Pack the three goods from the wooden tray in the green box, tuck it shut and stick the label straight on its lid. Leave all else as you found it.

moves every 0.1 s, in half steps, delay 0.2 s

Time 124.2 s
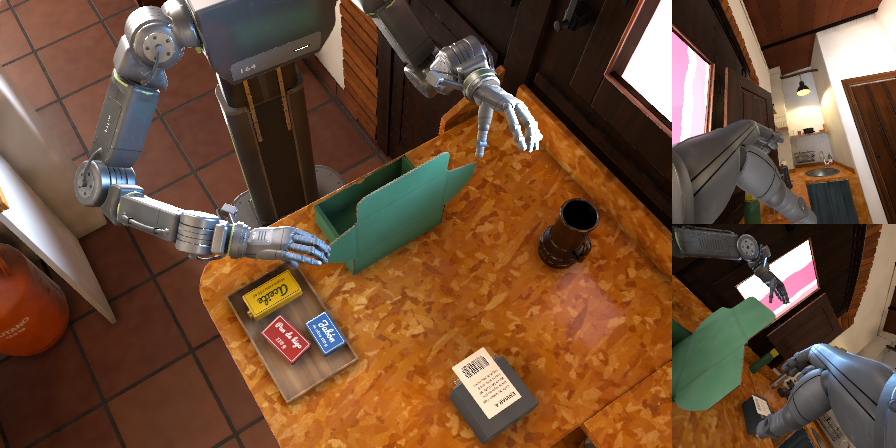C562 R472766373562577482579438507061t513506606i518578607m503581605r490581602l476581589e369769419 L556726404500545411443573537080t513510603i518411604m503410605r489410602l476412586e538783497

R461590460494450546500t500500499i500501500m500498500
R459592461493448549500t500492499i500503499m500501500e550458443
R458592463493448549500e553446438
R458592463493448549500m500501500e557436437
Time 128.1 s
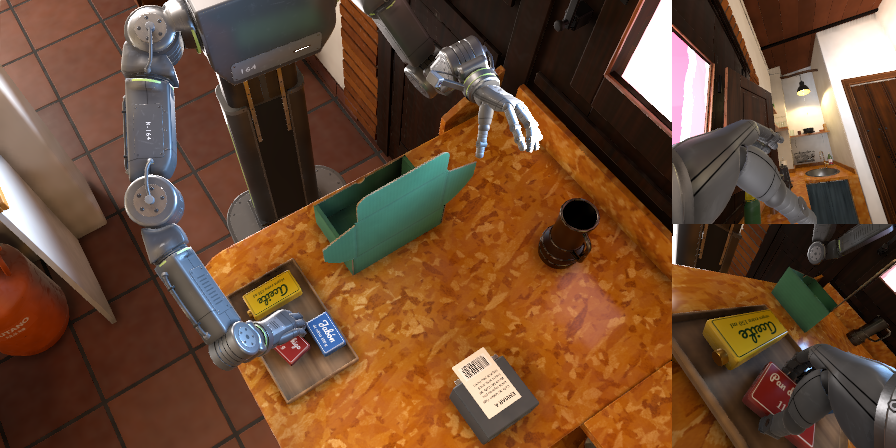C562 R454819355500600500570500572052t513506605i518570605m503571605r489571602l477568592e404747395 L556726404500545411443573537080t513510603i518411604m503410605r489410602l476412586e538783497

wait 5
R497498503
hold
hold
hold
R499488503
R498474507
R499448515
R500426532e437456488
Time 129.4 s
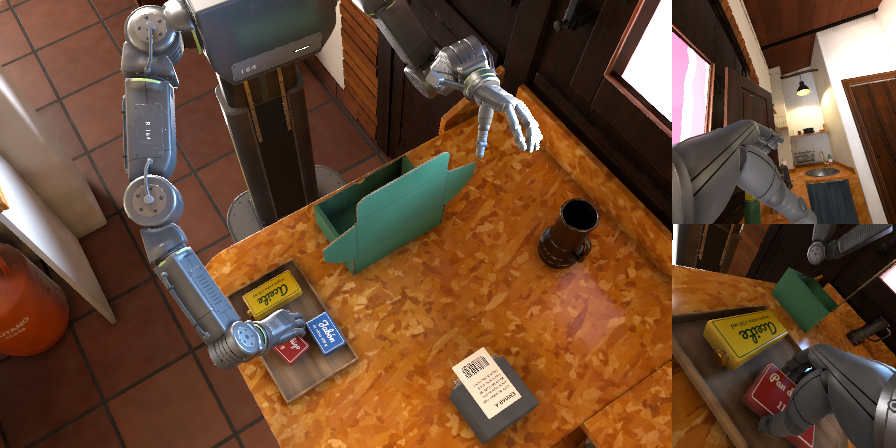C562 R454819355500600500570500571052t513505604i518570605m503571605r489571602l477567592e404747395 L556726404500545411443573537080t513510603i518411604m503410605r489410602l476412586e538783497

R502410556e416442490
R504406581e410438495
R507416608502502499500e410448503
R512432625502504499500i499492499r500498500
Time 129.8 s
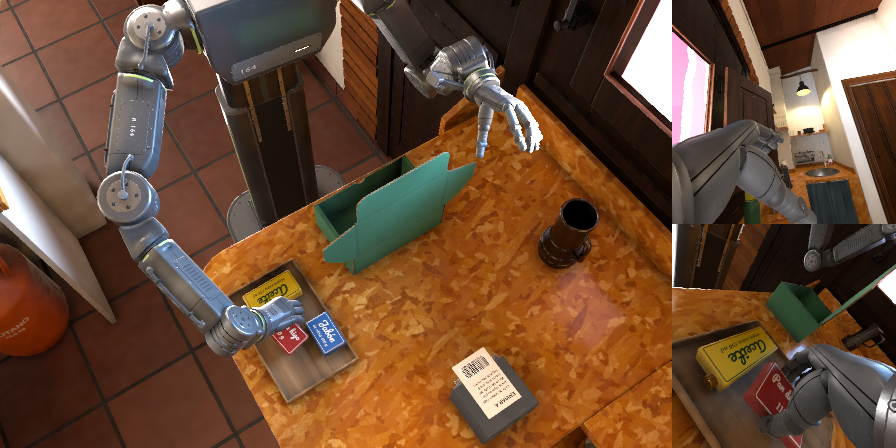C562 R454808360500600499570501572052t513506604i518570606m503571605r489569602l477567592e394741393 L556726404500545411443573537080t513510603i518411604m503410605r489410602l476412586e538783498

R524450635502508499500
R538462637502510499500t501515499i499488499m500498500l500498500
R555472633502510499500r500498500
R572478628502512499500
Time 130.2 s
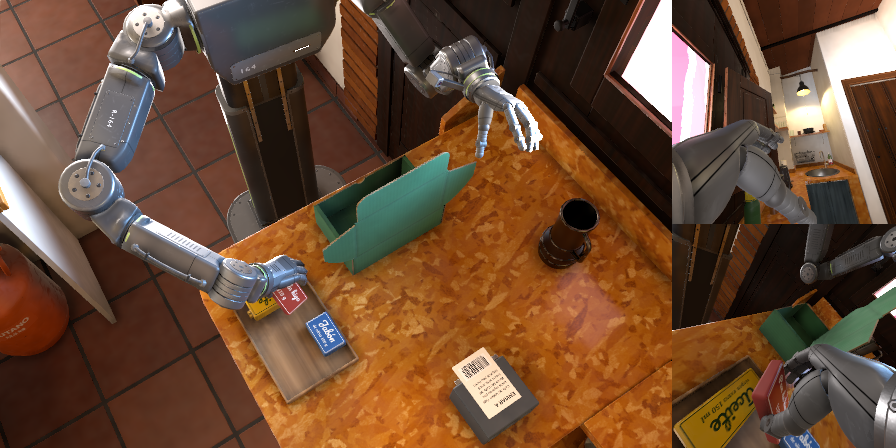C562 R457798378500600499572501570051t512506604i518571605m503568605r490567602l477567592e381734394 L556726404500545411443573537080t513510603i518411604m503410605r489410602l476412586e538783498

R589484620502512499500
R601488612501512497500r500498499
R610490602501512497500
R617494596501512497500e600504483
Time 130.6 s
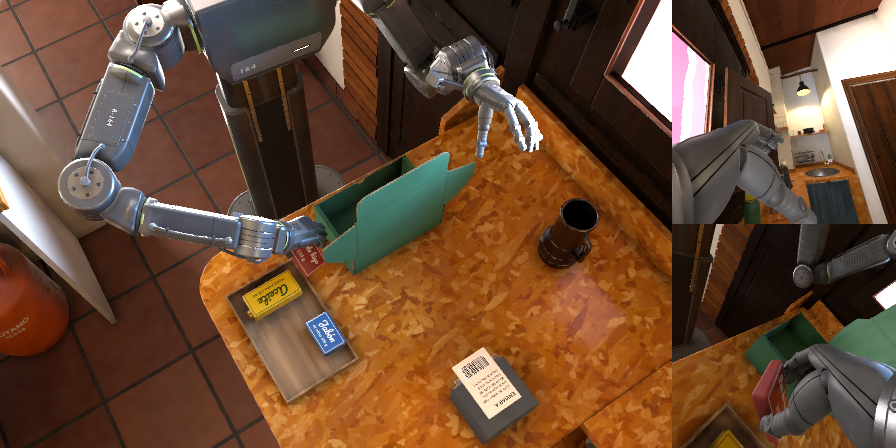C562 R468795398499600499576501565050t512507604i518571605m503568605r490565602l477565592e381733394 L556726404500545411443573537080t513510603i518411604m503410605r489410602l476412586e538783497

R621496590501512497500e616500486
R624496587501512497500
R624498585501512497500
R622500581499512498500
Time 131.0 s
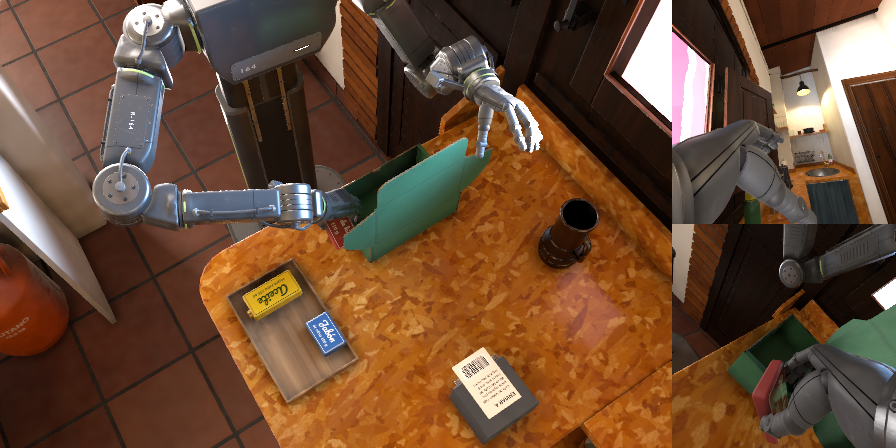C562 R486794412499600499580501560050t513507604i518571605m503568605r490564601l477565592e395734391 L556726404500545411443573537080t513510603i518411604m503410605r489410602l476412586e538783497

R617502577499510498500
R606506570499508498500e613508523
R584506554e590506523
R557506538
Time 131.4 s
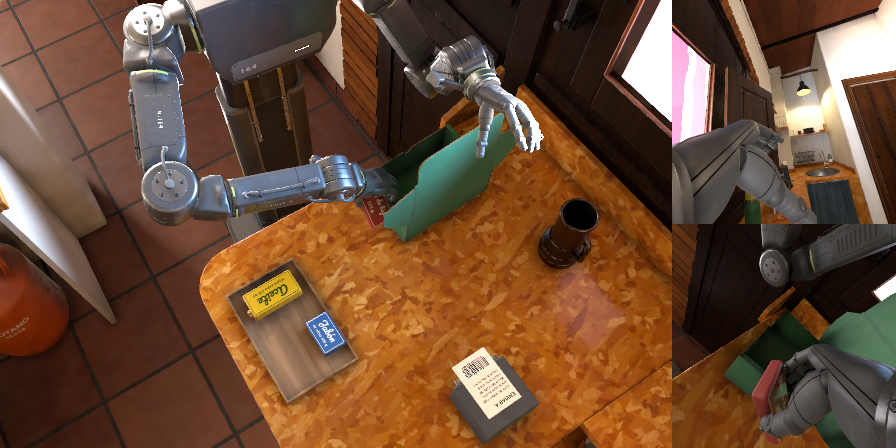C562 R507794425499600500584501554050t512507604i518571605m503568605r490564601l477565592e419735393 L557726404500545411443573537080t513510603i518411604m503410605r489410602l476412586e538783497

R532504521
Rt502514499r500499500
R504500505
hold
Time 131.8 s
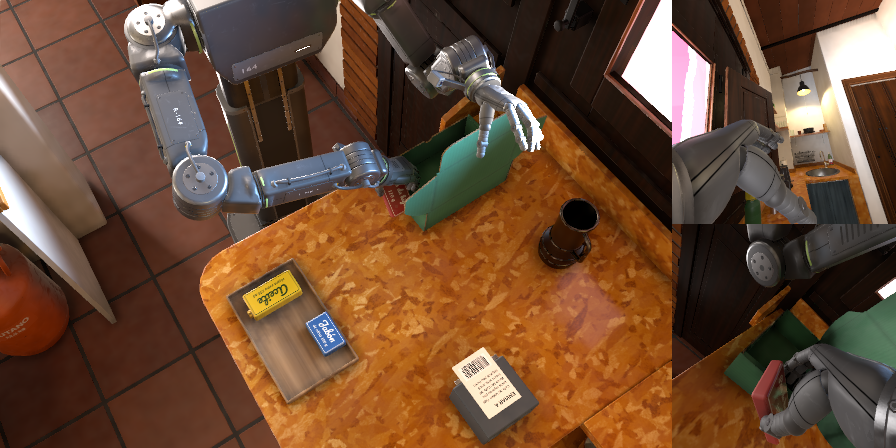C562 R515796430500600500584500554050t512507604i518571605m503568605r490564601l477565592e427735395 L557726404500545411443573537080t513510603i518411604m503410605r489410602l476412586e538783497

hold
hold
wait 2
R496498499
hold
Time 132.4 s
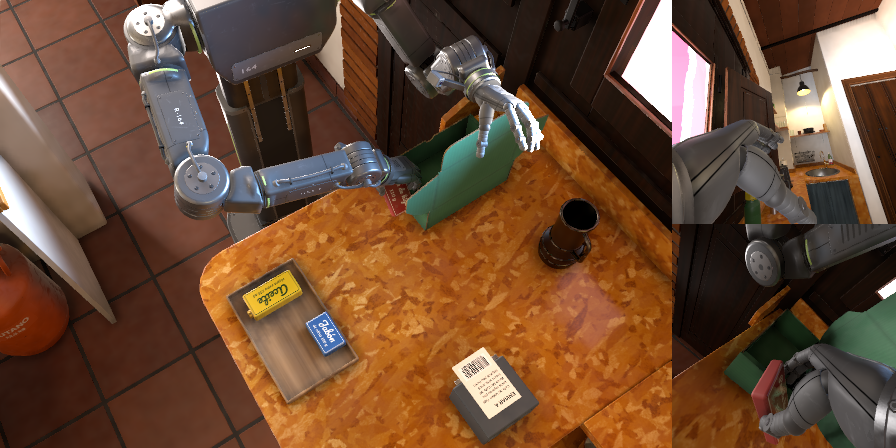C562 R515796430500600500584500554050t513506604i518571605m503568605r490563601l477565592e428736395 L557726404500545411443573537080t513510603i518411604m503410605r489410602l476412586e538783497

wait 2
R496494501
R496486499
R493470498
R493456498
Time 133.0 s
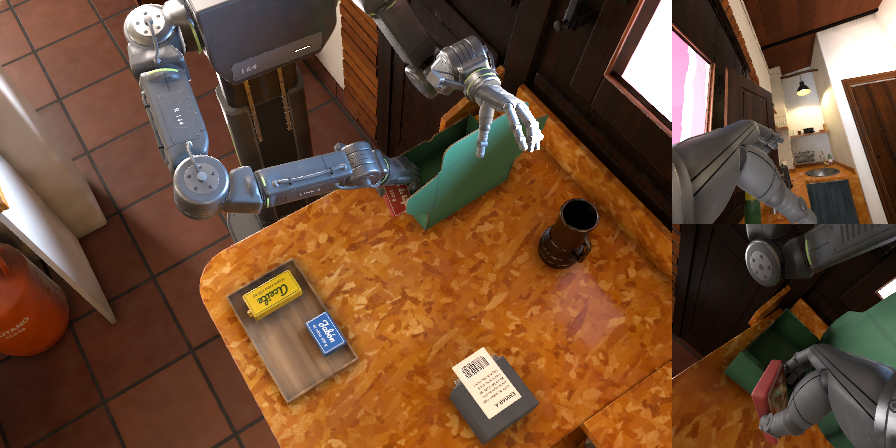C562 R515796430500600500584500554050t513507604i518571605m503568605r490563601l477565592e427736395 L557726404500545411443573537080t513510603i518411604m503410605r489410602l476412586e538783497

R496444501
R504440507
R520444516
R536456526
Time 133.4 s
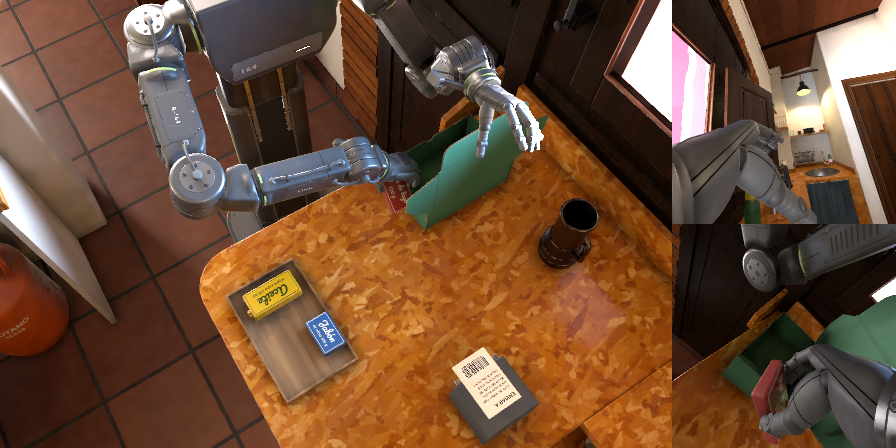C562 R515790430500600500584500553050t513507604i518571605m503568605r490563601l477565592e426733394 L557726404500545411443573537080t513510603i518411604m503410605r489410602l476412586e538783497

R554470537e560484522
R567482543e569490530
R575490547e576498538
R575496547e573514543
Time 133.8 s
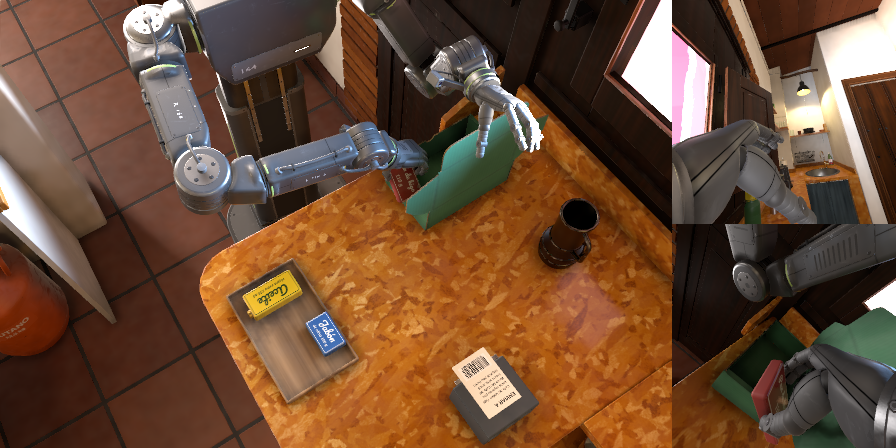C562 R519783433500600500584500554050t513507604i518571605m503568605r490563601l477565592e431729395 L557726404500545411443573537080t513510603i518411604m503410605r489410602l476412586e538783497

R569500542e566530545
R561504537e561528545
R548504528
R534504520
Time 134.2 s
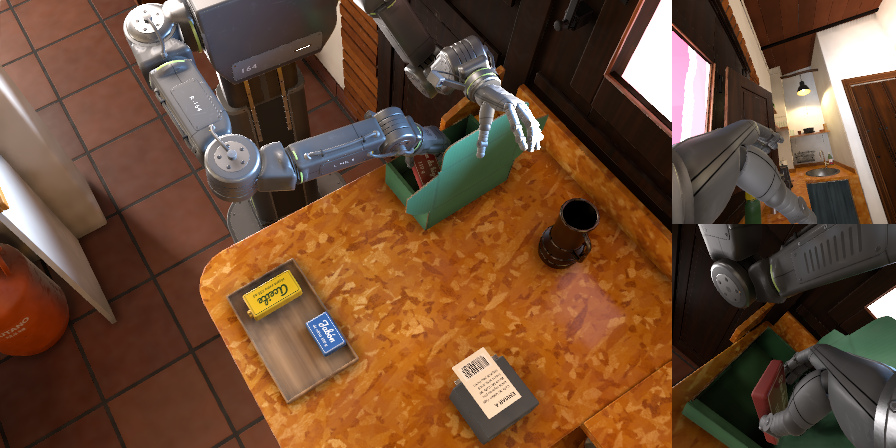C562 R532782439500600500584501554050t513507604i518571605m503568605r490563601l477565592e443730402 L557726404500545411442573537080t513510603i518411604m503410605r489410602l476412586e538783497

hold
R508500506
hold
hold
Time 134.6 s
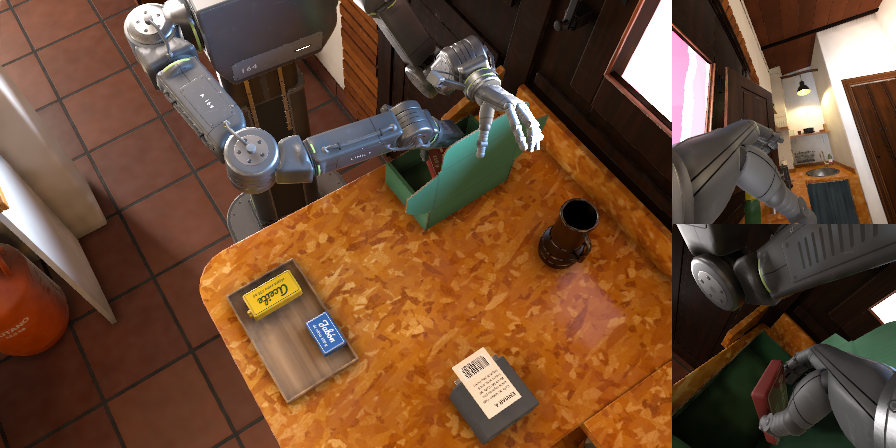C562 R539783443500600500584500554050t513507604i518571605m503568605r490563601l477565592e449733407 L557726404500545411443573537080t513510603i518411604m503410605r489410602l476412586e538783497

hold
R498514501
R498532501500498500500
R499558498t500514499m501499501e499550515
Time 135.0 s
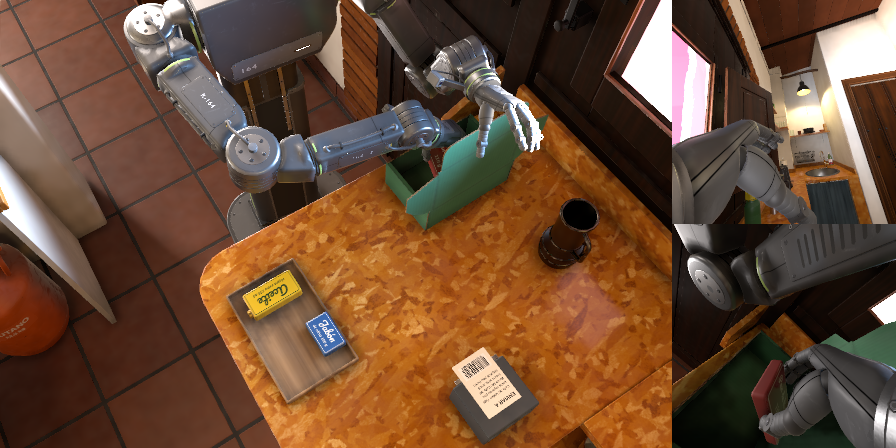C562 R539783443500600500584500554050t513507604i518571605m503568605r490563601l477565592e450733407 L557726404500545411443573537080t513510603i518411604m503410605r489410602l476412586e538783497

R499576498e499564522
R499590498
R499590498
R499580498499498498500e501556527
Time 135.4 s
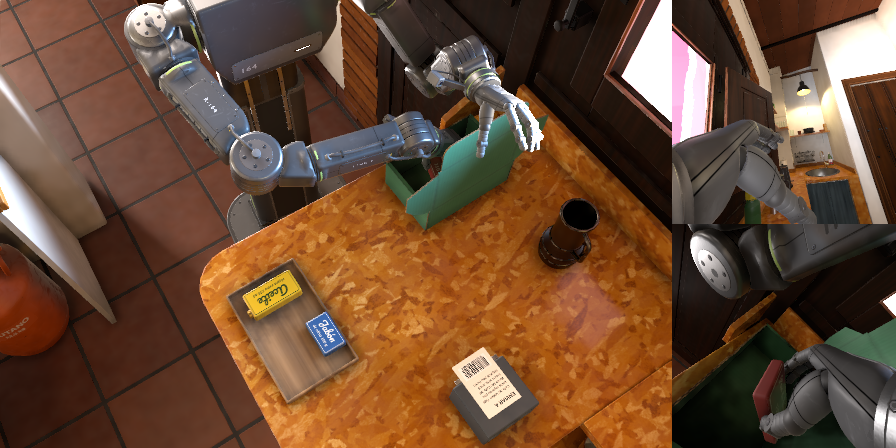C562 R540794443500600500584500554050t512507604i518571605m504568606r490563601l477565592e450741410 L557726404500545411443573537080t513510603i518411604m503410605r489410602l476412586e538783497

R498564501497498499500e501552527
R497546503492500496500e496540518
R494532506487500492500
R492522507478500486500e485522501
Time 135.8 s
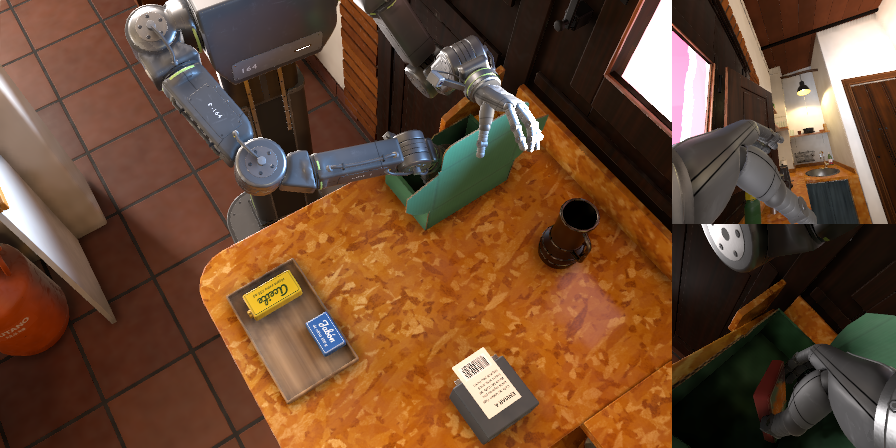C562 R540805442500600500583500555050t512507604i518571605m504568606r490563601l477565592e450748413 L557726404500545411443573537080t513510603i518411604m503410605r489410602l476412586e538783497

R491518510475500481500e479528501
R489514512470500479500t502514499e476536504
R490514514470500479500e476542510
R489514512468500479500e477542512
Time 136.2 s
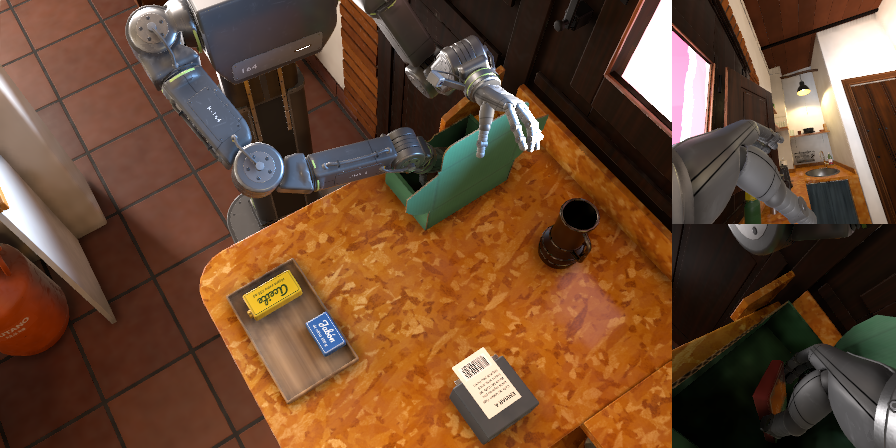C562 R540809443507599489584500555050t512507604i518571605m504568606r490563601l477565592e448752414 L557726404500545411443573537080t513510603i518411604m503410605r489410602l476412586e538783497

R492516513468500479500e477548518
R491518511470500479500e476552523
R491518511472500480500e476548523
R491518510478500484500
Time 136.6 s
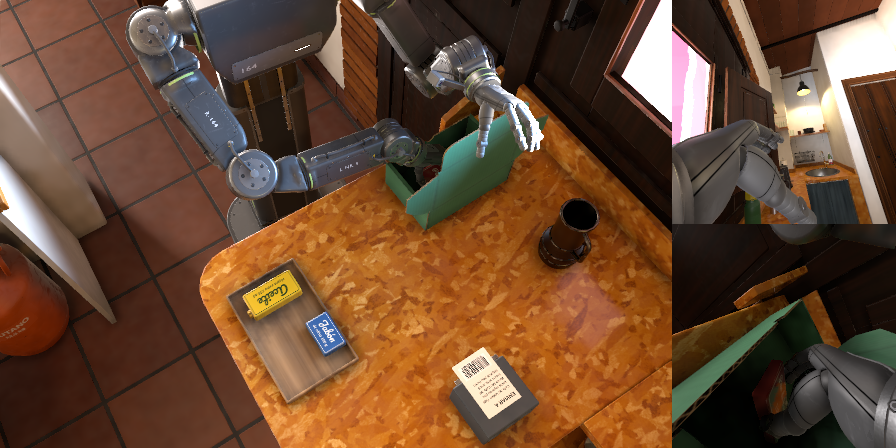C562 R539812444518594472584501555050t513507604i518571605m504568606r490563601l477565592e444759415 L557726404500545411443573537080t513510603i518411604m503410605r489410602l476412586e538783497

R491520510
R492518509
R494516506t501511500i499491500m500499500e494520515
Rt500504500i500497500
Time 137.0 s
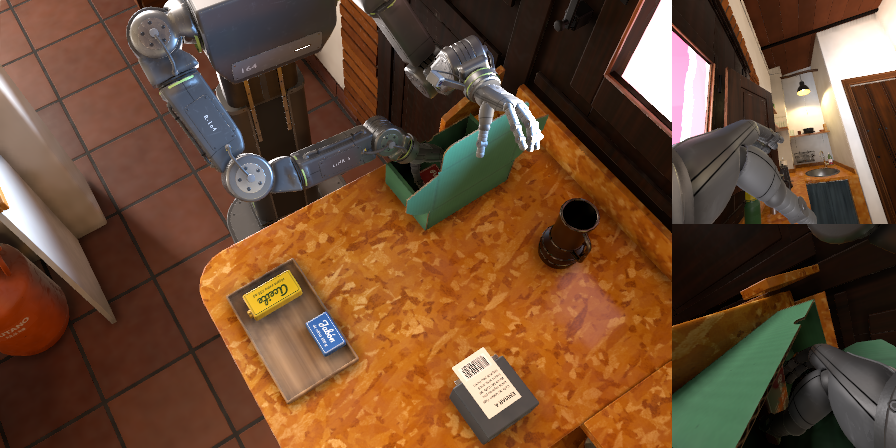C562 R538815446526589461584500555050t513507604i518571605m504568605r490563601l477565592e440766419 L557726404500545411443573537080t513510603i518411604m503410605r489410602l476412586e538783497

Rt500499500i500501500m500501500r500501500l500501500
Rt500499500i500501500m500502500r500502500l500502500
Rt500498500i500502500m500503500r500503500l500503500
Rt500498500i500502500m500503500r500503500l500503500
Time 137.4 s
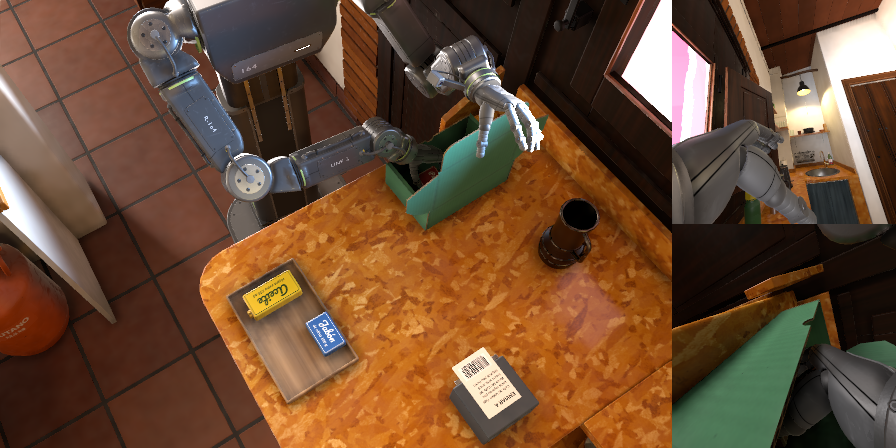C562 R538816446526588461584500555053t513505604i518573606m504568605r490563601l477566592e440768420 L557726404500545411443573537080t513510603i518411604m503410605r489410602l476412586e538783497

Rt500494500i500507500m500509500r500512500l500511499
Rm500509500r500514501l500512498
Rt499496500
hold
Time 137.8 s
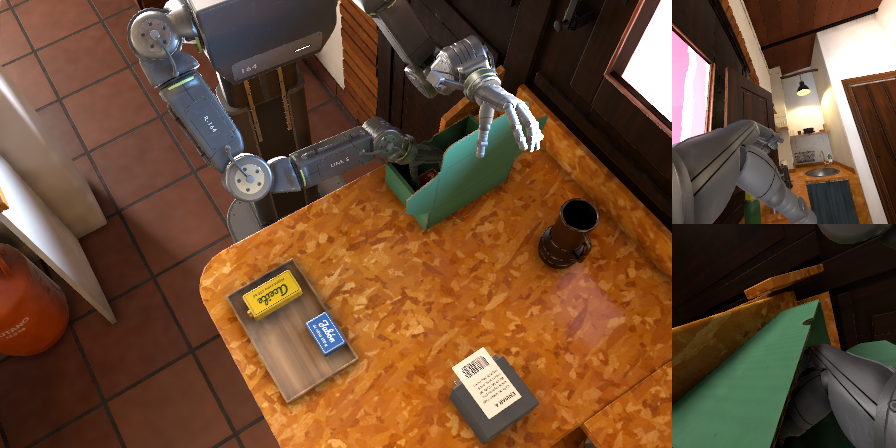C562 R538816446525588461584500555062t513501605i518577606m504575606r490571602l477574592e440768420 L557726404500545411443573537080t513510603i518411604m503410605r489410602l476412586e538783497

Rr500502500
Rl500501500
hold
hold
Ri499500500
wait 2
R496488501503500501500
R495474504506500504500t500503500i500499500m500498500r500498500l500497501
R492452503513498508500t500508500i500493500m500492500r500492500l500492502
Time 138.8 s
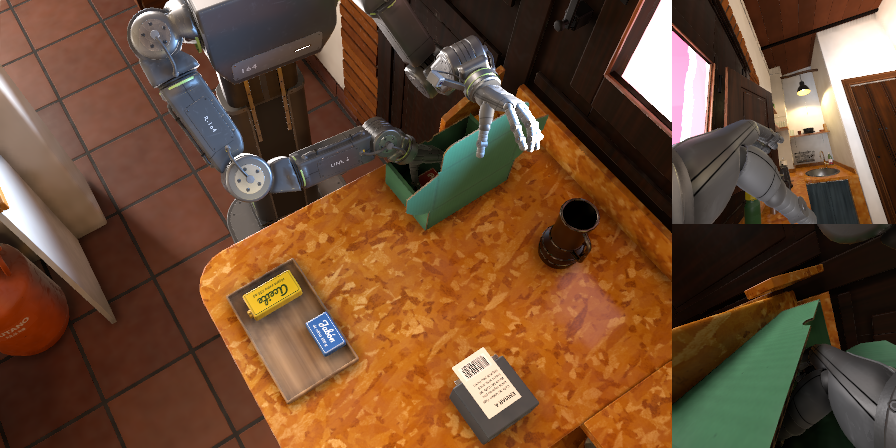C562 R538816446525589461584500555068t512499605i517580606m504580605r489580602l477580590e440768420 L557726404500545411443573537080t513510603i518411604m503410605r489410602l476412586e538783497

R491432499519498513500t500512500i500490500m500488500r500489500l500489501
R489416491527500518500t500511500i500490500m500489500r500489500l500496500
R484410484530500521500t500504500i500492500m500495500r500495500e510436454
R469420470530500520500t500503500i500497500m500497500r500496500l499500499e494432445
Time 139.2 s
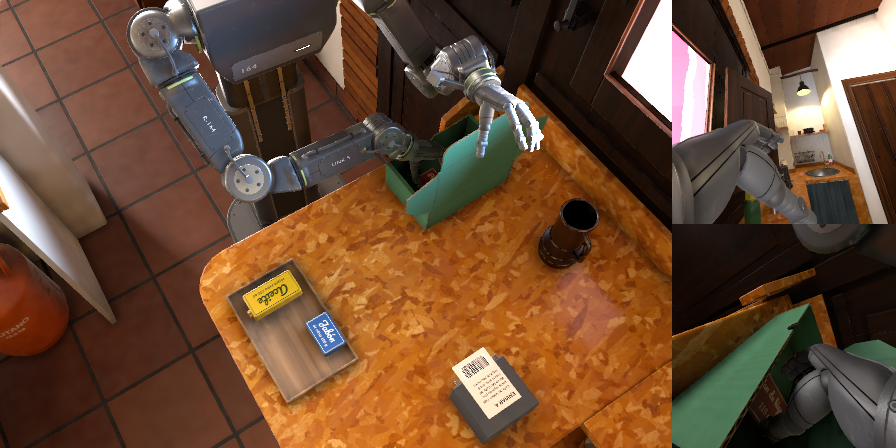C562 R537811446522591466583500555055t512505605i517574606m504573606r489573602l477571593e440765418 L557726404500545411443573537080t513510603i518411604m503410605r489410602l476412586e538783497

R452438459527500516500t500501500i500500499e472444442
R440462446522500514500t500507499i500498499m500497499l500498500
R435486444519500513500t500499500i500499500m500499500
R443510450514500510500t500504500i500496500m500498500
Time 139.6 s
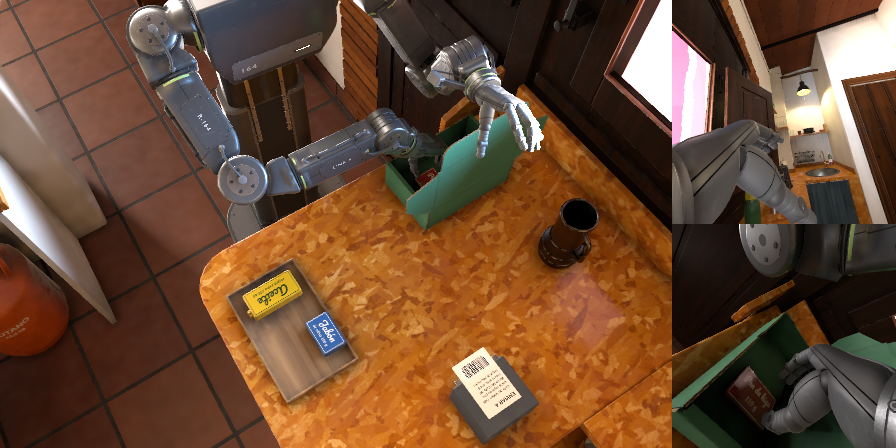C562 R533799443513597481583500555043t513511605i517567606m504567606r490567602l477569592e440756410 L557726404500545411443573537080t513510603i518411604m503410605r489410602l476412586e538783497

R458528463511500507500t500499500i500499500m500501500
R473542477
R485548488503500503500
R494544496
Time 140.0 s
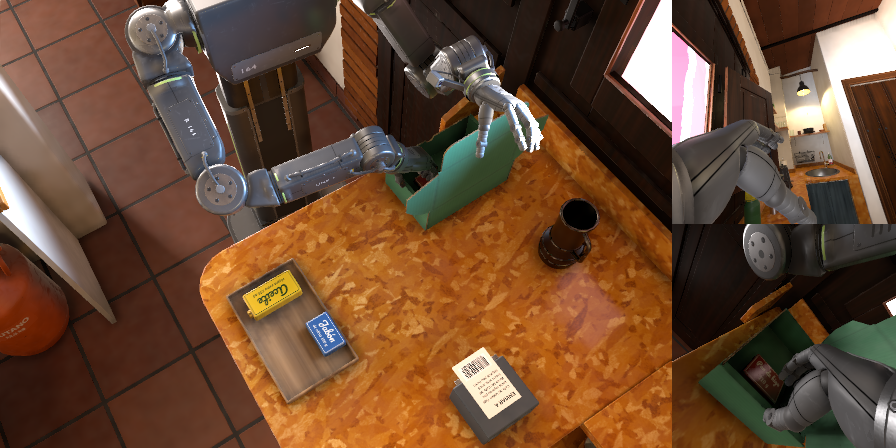C562 R524798435507599490583500555038t513514604i517565605m504565605r490566602l477568592e432755405 L556726404500545411443573537080t513510603i518411604m503410605r489410602l476412586e538783497

R497532499
R498520501
hold
hold
